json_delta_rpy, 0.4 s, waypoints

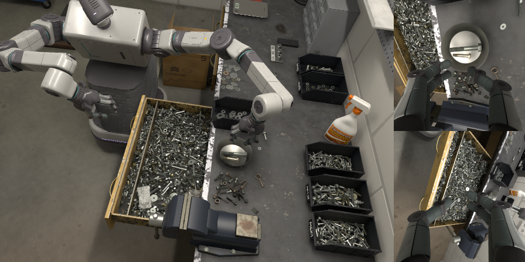R 627 146 346, -27 51 -82, -38 72 57, 27, tips 0 -23 145, 12 21 146, -12 22 146. L 615 661 272, -2 -19 -98, 12 97 -19, 30, tips 0 24 146, 12 -23 146, -12 -23 147. Camera 1351 499 1297, -59 -1 -81, -12 99 8

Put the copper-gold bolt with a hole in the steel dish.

{"right": {"position": {"x": 0.1, "y": 0.4, "z": -0.3}, "thumb": {"thumb_x": 0.0, "thumb_y": 0.0, "thumb_z": -0.2}, "index": {"index_x": 0.0, "index_y": 0.3, "index_z": 0.1}, "middle": {"middle_x": 0.0, "middle_y": -0.5, "middle_z": 0.1}}, "left": {"position": {"x": -1.9, "y": -3.5, "z": 24.4}, "rotation": {"roll": -0.1, "pitch": 0.1, "yaw": 0.0}, "thumb": {"thumb_x": 0.0, "thumb_y": -0.1, "thumb_z": 0.0}, "index": {"index_x": 0.0, "index_y": -0.1, "index_z": -0.1}, "middle": {"middle_x": 0.0, "middle_y": -0.1, "middle_z": -0.6}}}
